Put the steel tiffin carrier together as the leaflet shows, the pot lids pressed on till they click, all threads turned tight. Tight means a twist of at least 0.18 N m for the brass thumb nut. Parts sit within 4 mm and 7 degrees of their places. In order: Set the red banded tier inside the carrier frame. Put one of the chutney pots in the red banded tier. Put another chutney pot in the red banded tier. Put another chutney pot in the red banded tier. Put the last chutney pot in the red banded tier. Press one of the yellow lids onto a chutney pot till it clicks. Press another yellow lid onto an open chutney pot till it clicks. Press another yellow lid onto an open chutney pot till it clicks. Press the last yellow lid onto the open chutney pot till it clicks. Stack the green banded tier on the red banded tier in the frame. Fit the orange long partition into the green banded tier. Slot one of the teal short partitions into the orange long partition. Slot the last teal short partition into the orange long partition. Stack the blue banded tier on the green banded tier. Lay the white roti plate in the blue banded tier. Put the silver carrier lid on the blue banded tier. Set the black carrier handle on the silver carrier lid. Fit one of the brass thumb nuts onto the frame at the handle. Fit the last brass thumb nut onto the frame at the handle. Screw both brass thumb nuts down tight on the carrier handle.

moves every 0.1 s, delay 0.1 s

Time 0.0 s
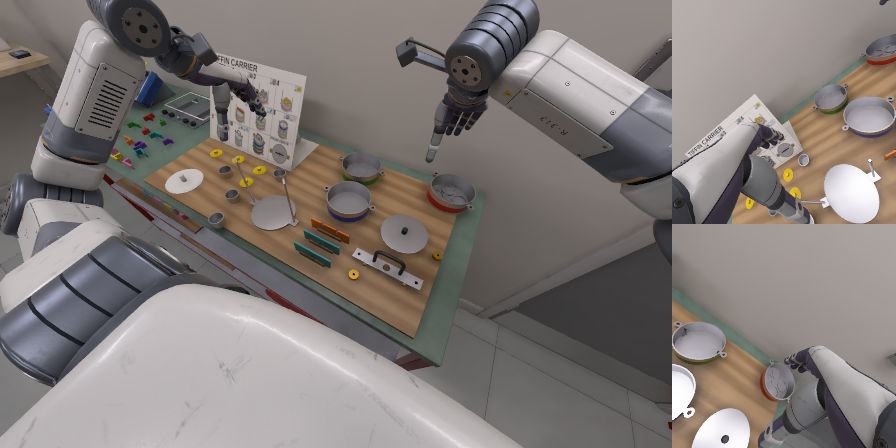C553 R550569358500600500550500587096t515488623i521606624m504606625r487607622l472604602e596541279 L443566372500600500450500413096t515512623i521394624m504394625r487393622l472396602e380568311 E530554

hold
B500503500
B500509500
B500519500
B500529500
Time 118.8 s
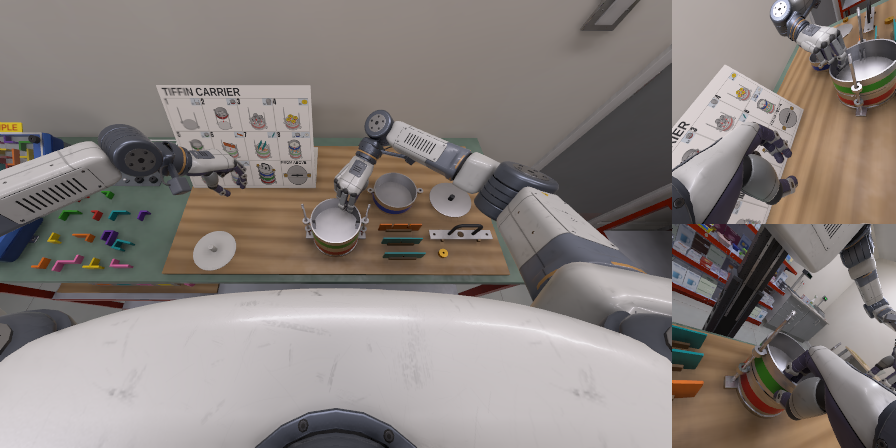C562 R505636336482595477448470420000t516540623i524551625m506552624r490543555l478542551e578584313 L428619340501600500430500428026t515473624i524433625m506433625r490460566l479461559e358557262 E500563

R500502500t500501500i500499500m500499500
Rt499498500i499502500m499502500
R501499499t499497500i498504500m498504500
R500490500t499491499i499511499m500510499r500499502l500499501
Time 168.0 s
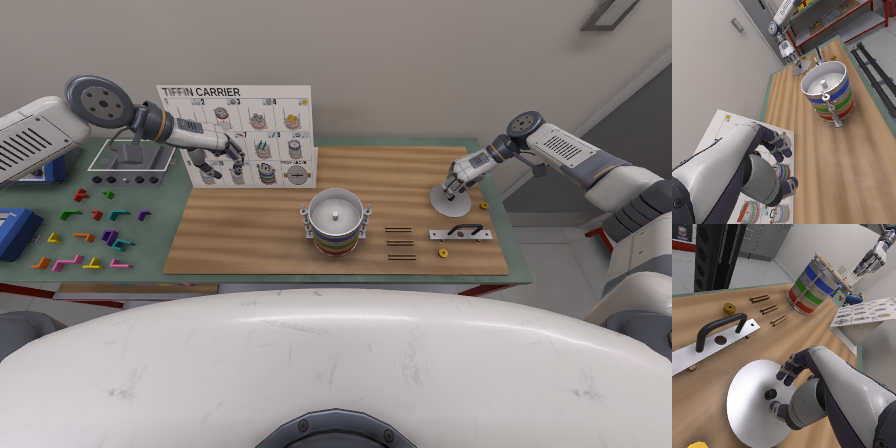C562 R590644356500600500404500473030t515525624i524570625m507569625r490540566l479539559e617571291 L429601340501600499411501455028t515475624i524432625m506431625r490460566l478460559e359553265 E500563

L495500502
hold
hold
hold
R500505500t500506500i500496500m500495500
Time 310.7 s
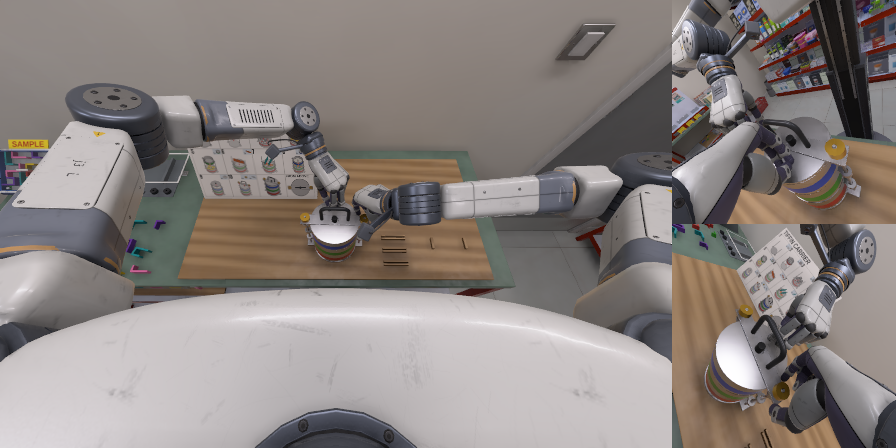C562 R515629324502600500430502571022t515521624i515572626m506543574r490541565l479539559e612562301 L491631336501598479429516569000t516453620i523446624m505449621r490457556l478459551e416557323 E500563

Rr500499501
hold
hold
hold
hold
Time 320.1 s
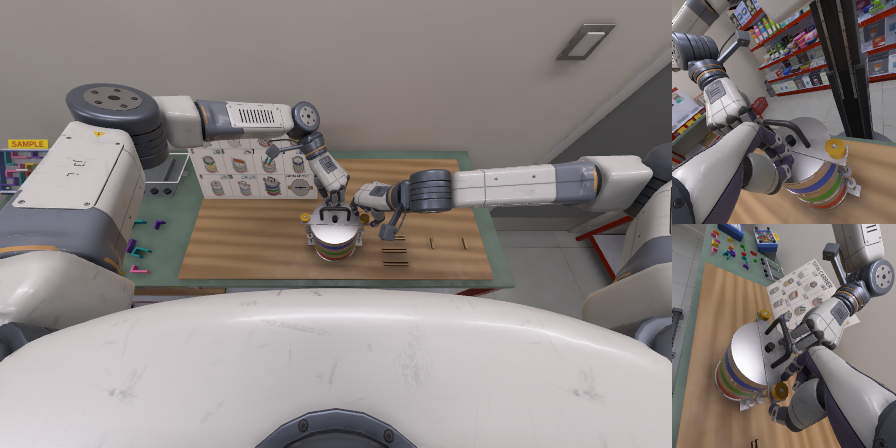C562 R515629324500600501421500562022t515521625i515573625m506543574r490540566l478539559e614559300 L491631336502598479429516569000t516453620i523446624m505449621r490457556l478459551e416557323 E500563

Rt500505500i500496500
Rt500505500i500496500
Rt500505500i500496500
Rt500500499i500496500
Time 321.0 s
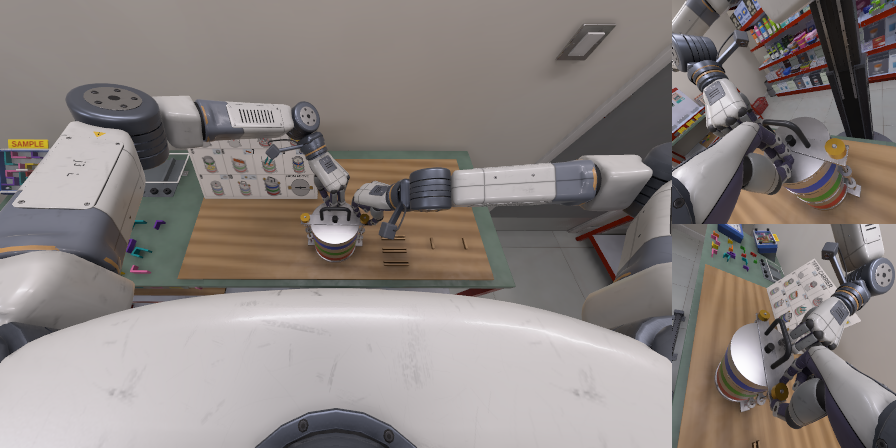C562 R515629324500600500421500562011t515528624i515565625m506543573r490540565l479539558e614559300 L491631336502598479429516569000t516453620i523446624m505449621r490457556l478459551e416557323 E500563

R500502503500504500500m500500497r500500497l501500497
R500502503500510500500m500500497r500500497
R499501503499516500500m500500497r500500497l501501498
R499501503499518500500m500500497r500500497l500500498
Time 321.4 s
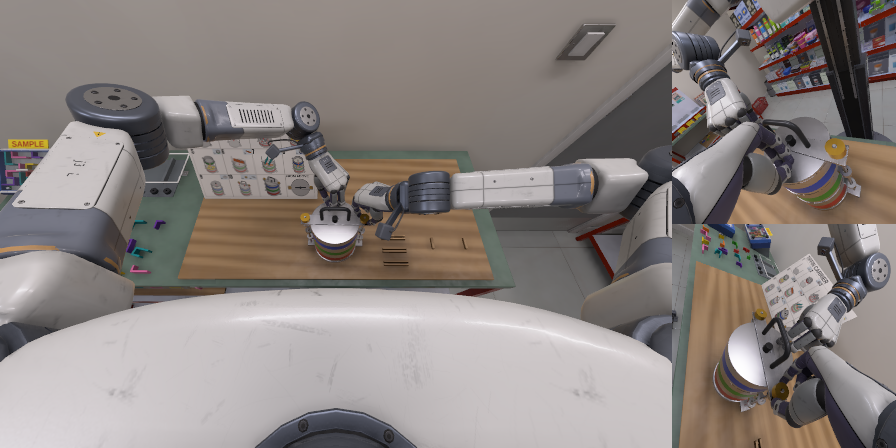C562 R515629324500600500429500570010t514529624i515564625m506543569r490540561l480539555e613562300 L491631336502598479429516569000t516453620i523446624m505449621r490457556l478459551e416557323 E500563

R500501503500519500500
R500501503500518500500m500500497r500501497l500500498
R500501504500518500500
R500501504500518500500t507520494m500500497
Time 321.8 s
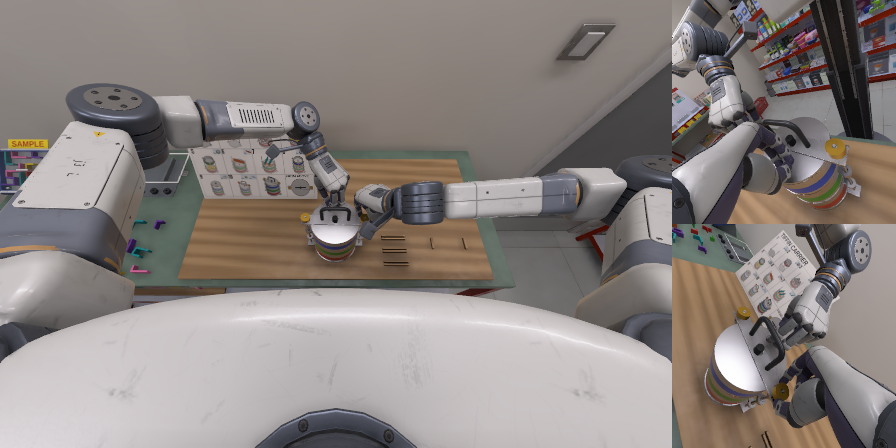C562 R515629324499600499445500584009t511530624i516563625m506543566r491541558l479539553e612566300 L491631336502598479429516569000t516453620i523446624m505449621r490457556l478459551e416557323 E500563

R500501503500519500500m500501498r499501499l500501499e488510508
R500501503500519500500
R500501503500516499500t509521493m500501499r499501499l500501499
R500501503499512499500
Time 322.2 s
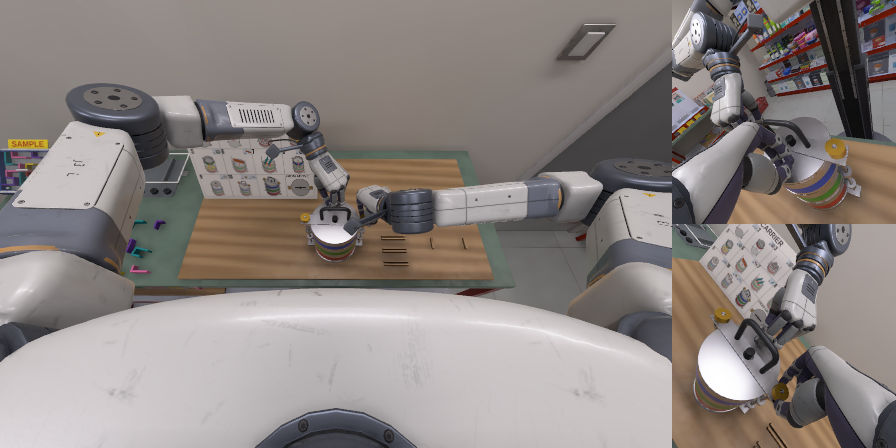C562 R515629324499600500470500595009t510530624i516563625m506545563r490542557l479541552e606571303 L491631336502598479429516569000t516453620i523446624m505449621r490457556l478459551e416557323 E500563

R500501503499508500500
R500501503500507500500
R500501503500506500500t511521493i502483494r500501499l500501500
R499501503500506500500
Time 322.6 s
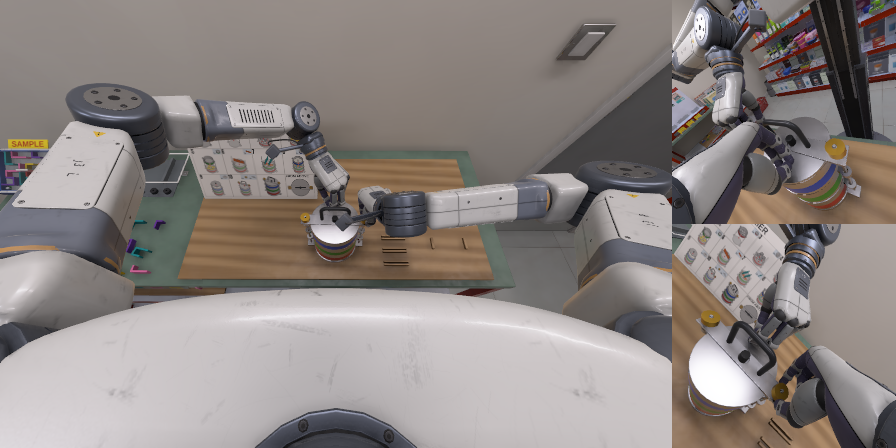C562 R515629324499600500478500598009t510530624i516563625m506545563r490542556l478541551e604573304 L491631336502598479429516569000t516453620i523446624m505449621r490457556l478459551e416557323 E500563

R499501503499506500500
R500501503499507500500
R500501503500507500500
R500501503500498500500
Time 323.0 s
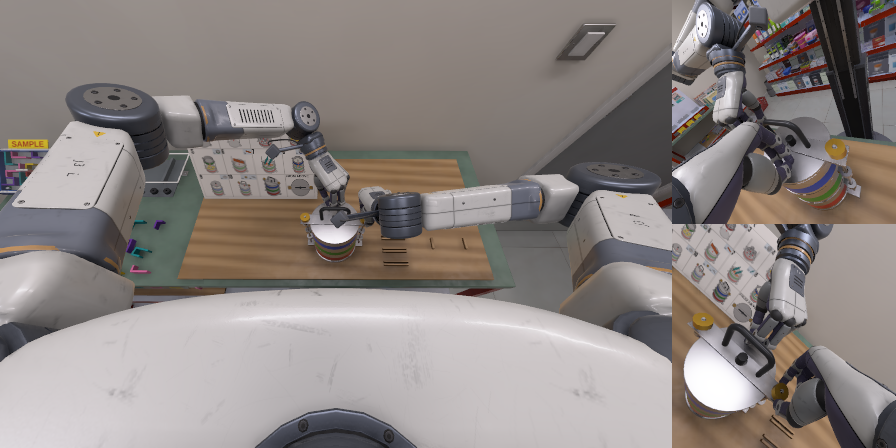C562 R515629324499600500488500599009t512530624i515563625m506545563r490543556l478542551e602575305 L491631336502598479429516569000t516453620i523446624m505449621r490457556l478459551e416557323 E500563

Rt511522493i503484495
hold
hold
hold
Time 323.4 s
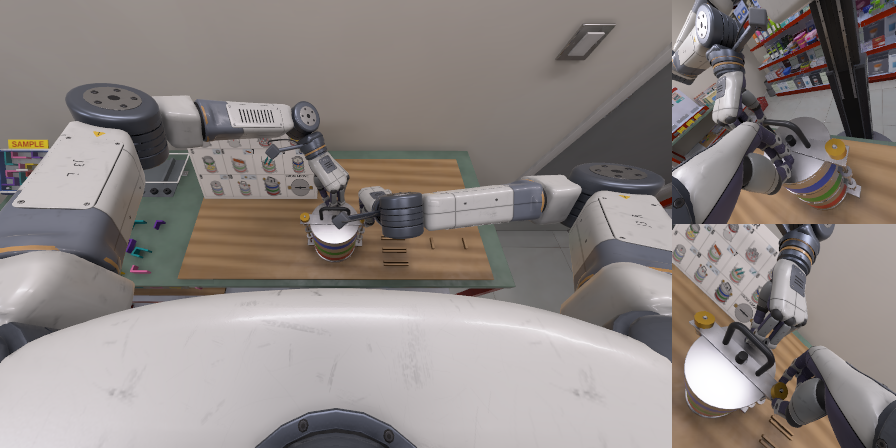C562 R515629324499600500483500599009t514530624i517563625m506545563r490543556l478542551e603574305 L491631336501598479429516569000t516453620i523446624m505449621r490457556l478459551e416557323 E500563

Rt508526490i502478491
Rt510539481i506466482r500500501
R499501503500504500500t510544475i508461477
R499501503500508500500t510546474i509460477r500501500
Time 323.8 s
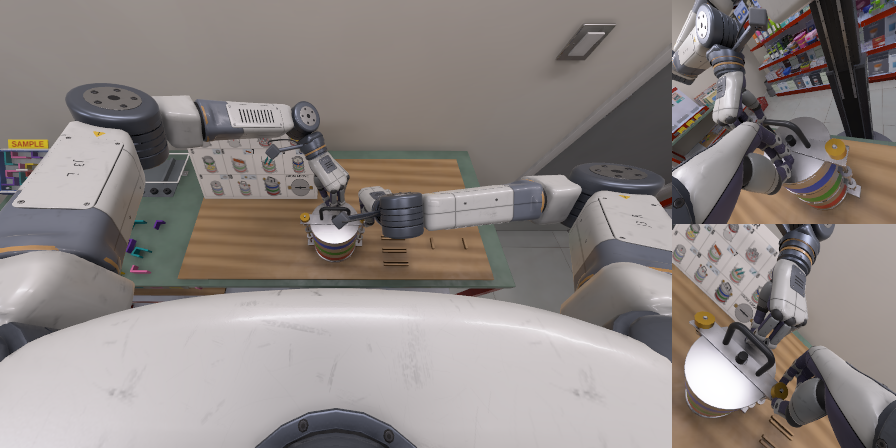C562 R515629324499600500483500599008t515530624i515562624m506545563r490543556l478542551e603574304 L491631336501598479429516569000t516453620i523446624m505449621r490457556l478459551e416557323 E500563

R499501503500511500500
R499501504499511500500r500500499
R499501504499511500500i509459476
R499501503500511500500
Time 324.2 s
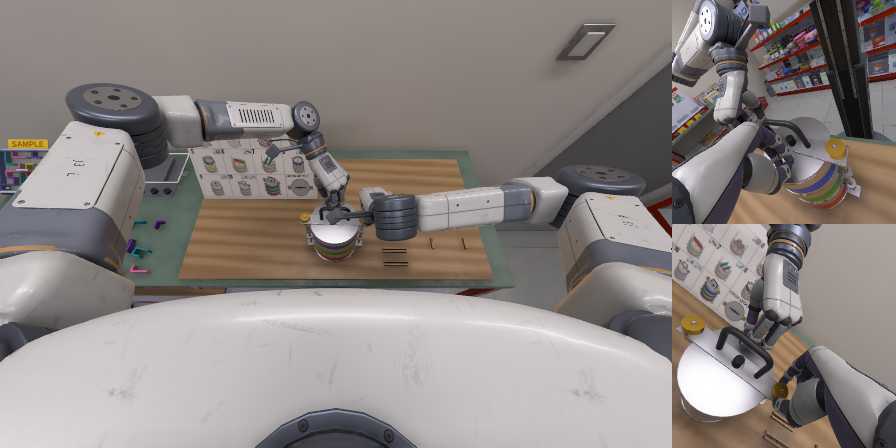C562 R515629324499600500496500600008t513531624i516563625m506545563r490543556l478542551e600577306 L491631336501598479429516569000t516453620i523446624m505449621r490457556l478459551e416557323 E500563

R499501503500511500500e488505506
R500501503500511500500
R500501503499511500500t514545474
R500501503499511500500
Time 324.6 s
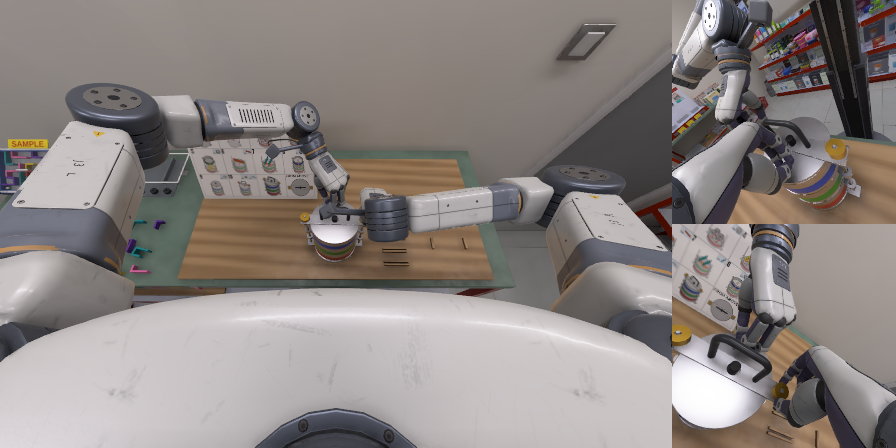C562 R515629324498600501510500599008t511531624i516563625m506545563r490543556l478542551e596579307 L491631336501598479429516569000t516453620i523446624m505449621r490457556l478459551e416557323 E500563

R500501503500511499500
R500501503500510499500
R500501503500507500500
R500501503499504500500t518545474
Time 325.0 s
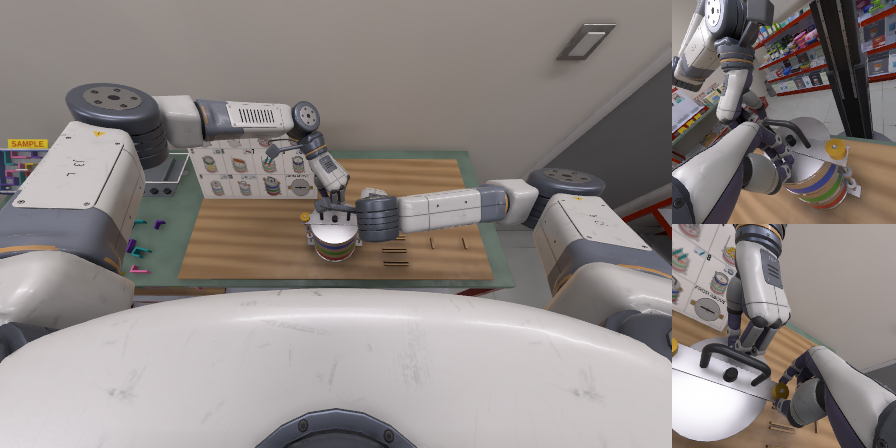C562 R514629324499600501524500597007t509532623i516563625m506545563r490543556l478542551e592582308 L491631336502598479429516569000t516453620i523446624m505449621r490457556l478459551e416557323 E500563

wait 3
Rt519545473i508460477
hold
R501501504500502500500
R500501504500505500500
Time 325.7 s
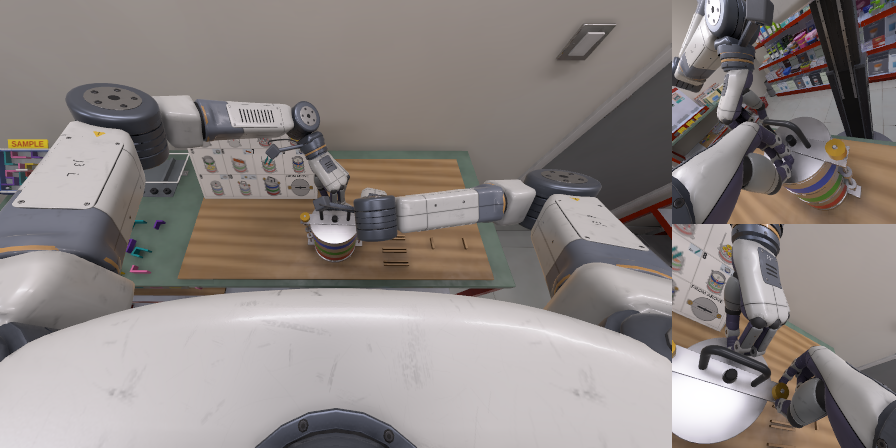C562 R514629324499600500525500597007t510532623i516563625m506545563r490543556l478542551e592582308 L491631336502598479429516569000t516453620i523446624m505449621r490457556l478459551e416557323 E500563

R500501504500507500500t520545473
R500501504499508500500
R500501504499506500500
R500501503500499500500
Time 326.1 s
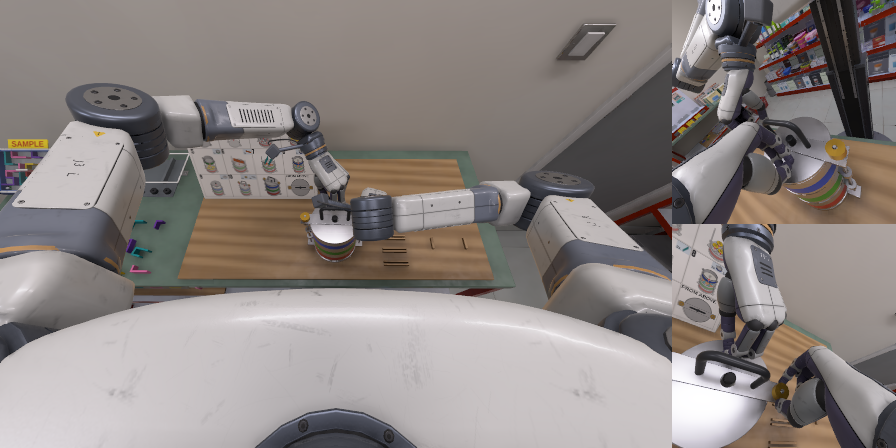C562 R514629324499600500531500595007t509532623i517563625m506545563r490543556l478542551e590584309 L491631336502598479429516569000t516453620i523446624m505449621r490457556l478459551e416557323 E500563

hold
hold
hold
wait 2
R500501503499503499500t518538481i506465482 L497517500t500498500
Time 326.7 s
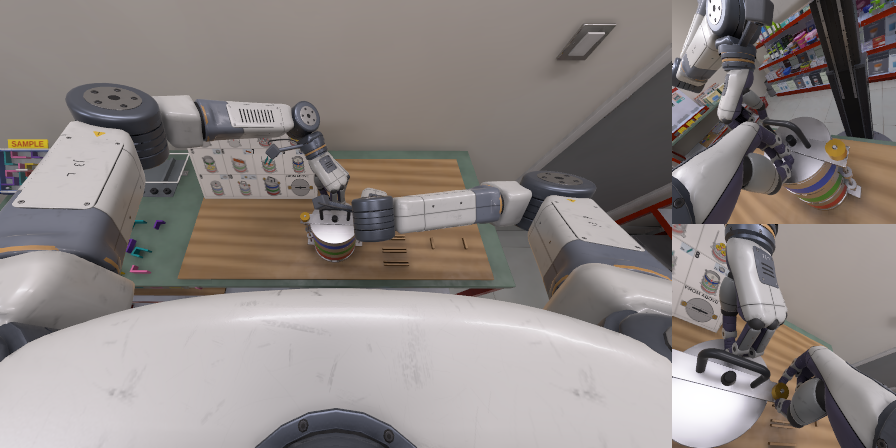C562 R514629324499600501528499596007t510532623i517563625m506545563r490543556l478542551e591583308 L491631336502598479429516569000t516453620i523446624m505449621r490457556l478459551e416557323 E500563

R501501504498504499500t508516496i501486496 L497516500t500505501i500498500m501495503r500501502l501500501
R501501504498504499500t500499500i500501500 L496515499t499518504i501487502m501484505r500503503l501501504
R501501503499504499500t501498500i500504500 L496513499t499529504i501479502m501476505r500502508l501502507
R500501502500504500500t501497499i500506500 L497512499t499532504i501478502m501474505r500501505
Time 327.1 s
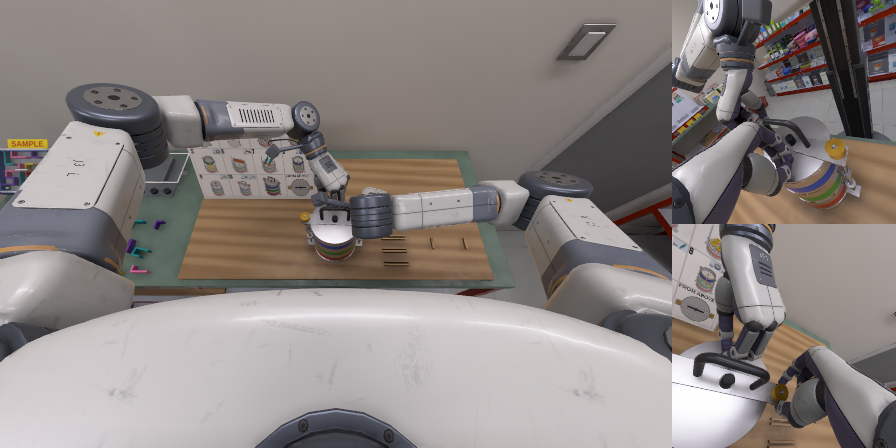C562 R515629324500600500532500595012t508528624i517564625m506545563r490543556l478542551e589584308 L491631335501598479429516569002t516456620i524436625m506441621r490460560l478460555e416557323 E500563

R500500502500503500500t504486500i499516501m500499505r500499502l500500502 L498509500t499535504i500482500m500476504l500501504
R499493502500502500500t506485500i499512501m500500506r500498506l501498505 L497500500t498537504i500490500m500481503r500500502
R499485502t505491500i499506500m500500506r500499504l500499503e498486509 L496489500t497538504i500491501m500488502
R501473502500498500500t503499501m500500506l501498505e502469515 L496471501t498535503i500498501m500501501r500500502l501500501
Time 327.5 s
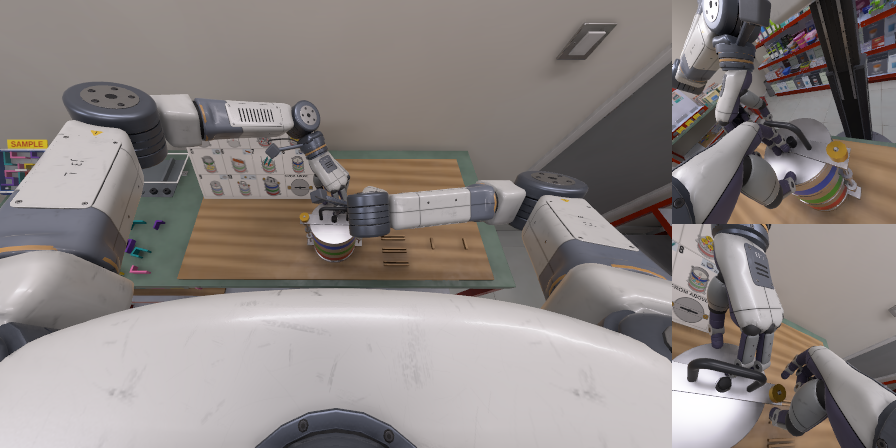C562 R515626324500600500535500594032t514514624i516577626m506544569r490541561l478540555e588583309 L490629335500598479429515569054t515486623i523420625m506415626r490460564l478461559e414555322 E500563

R506466502500496500500i499499500m500499505r500498504e508455516 L498455501t499509501i500502501m500507500r500500502e491472499
R513464501500492500500t500502500e520447510 L496450500t500489501i500503500m500507499e489470498
R520467500499488500500l500500502e531451498 L490456499t500484501i500503500m500504499e486475496
R525473501499484500500t500501500r500500502e540462484 L476465500t501488500e476480492
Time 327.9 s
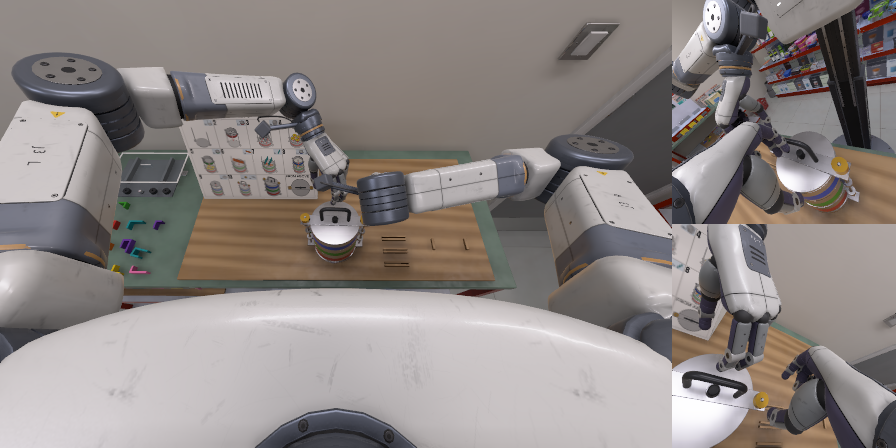C562 R518614324500600500528500596029t515516624i515577626m506543574r490539564l479539558e592569313 L489614335500598479429515569055t514492625i523422626m506422625r490460566l479461560e412547321 E500563

R527477503499482500500e546472473 L462471502m500501500e468483488
R527481504500482500500r500501501 L450477504e463486482
R526484504500482500500e545485461 L444482504e462490481
R525487503500483500500e541489458 L442487504e466492479
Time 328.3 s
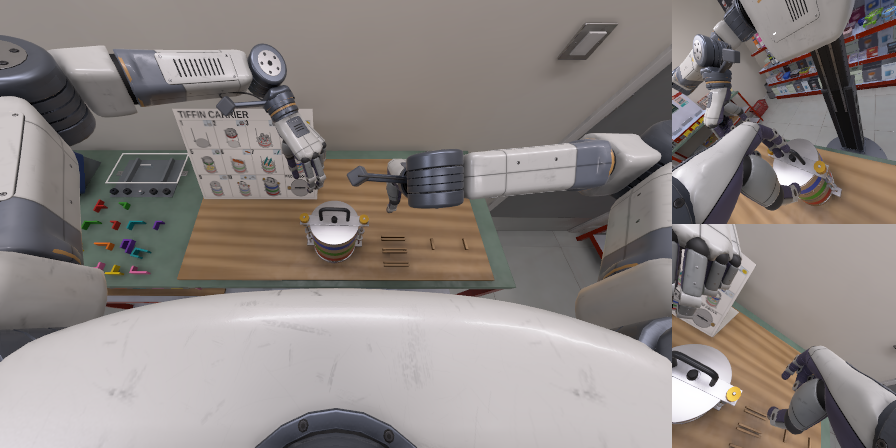C562 R529605326500600499502501600028t515517624i515576626m506543574r490540566l478539560e613555300 L471603336501598479429515569045t515483624i523423626m506423625r490460566l479461560e397539314 E500563

R525488502500484500500 L445491503e468496479
R520491502500487500500 L456494503e477498484
R514494502500491500500 L468497503e484499488
R506498502 L483499502
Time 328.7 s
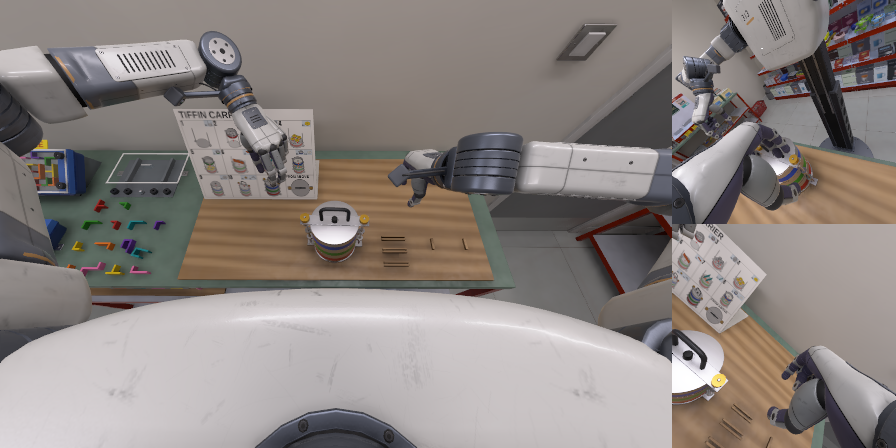C562 R537601327500600499484501599028t515517624i515576626m506543574r490540566l478539560e624552288 L453600337501598479429515569045t515483624i523423626m506423625r490460566l479461560e387538308 E500563

hold
R500501501
hold
hold
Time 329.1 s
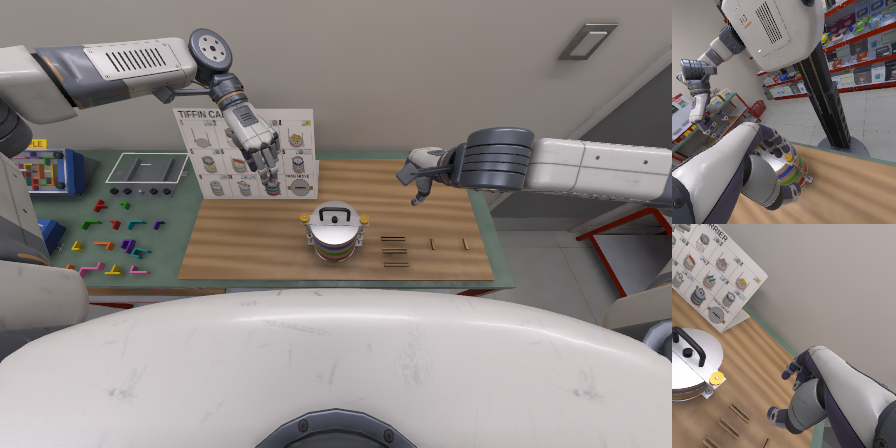C562 R538601327500600499483501599028t515517624i515576626m506543574r490540566l478539560e624551286 L452599337500598479429515569045t515483624i523423626m506423625r490460566l479461560e387538307 E500563

hold
hold
R500500500500499500500
hold
hold
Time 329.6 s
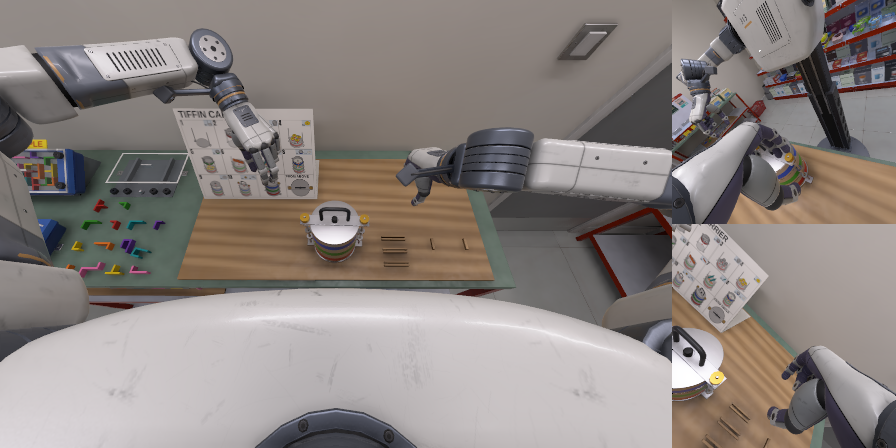C562 R538601327500600499483501598028t515517624i515576626m506543574r490540566l478539560e624551286 L452599337500598479429515569045t515483624i523423626m506423625r490460566l479461560e387538307 E500563

hold
hold
hold
hold
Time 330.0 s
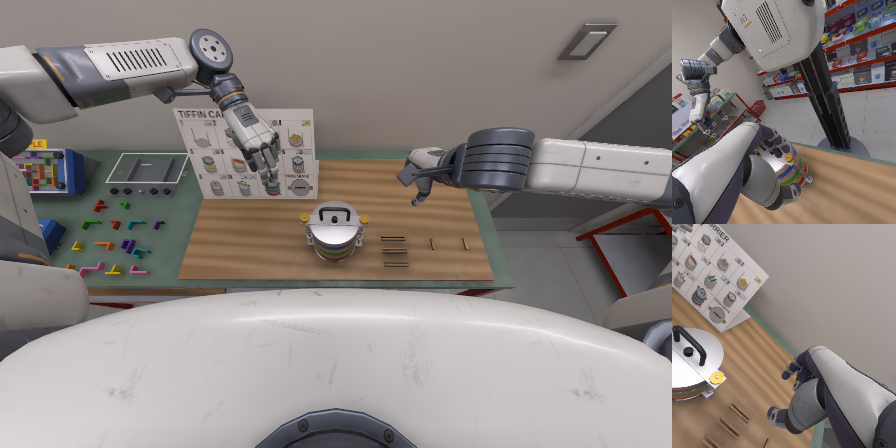C562 R538601327500600499483501598028t515517624i515576626m506543574r490540566l478539560e624551286 L452599337500598479429515569045t515483624i523423626m506423625r490460566l479461560e387538307 E500563

hold
hold
hold
